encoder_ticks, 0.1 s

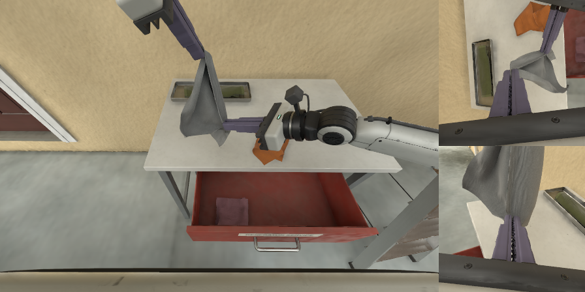R joints 67 56 -83 119 66 -22 8, 497 -27 980, 45 78 -43, 87 -50 1, 3. L joints 109 33 -76 101 92 -83 -19, 514 47 1177, 44 -33 -84, -89 -7 -44, 2. Torso joints 366. Base. Head 0 52. Camera 145 0 1328, 62 0 -79, 0 -100 0
2816,2680,1104,3401,2794,1799,2140,3,3293,2424,1179,3195,3100,1107,1831,2,366,0,0,2048,2049,2639

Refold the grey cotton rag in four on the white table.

2800,2677,1107,3397,2778,1810,2152,6,3295,2423,1182,3192,3101,1107,1832,1,366,0,0,2048,2049,2640
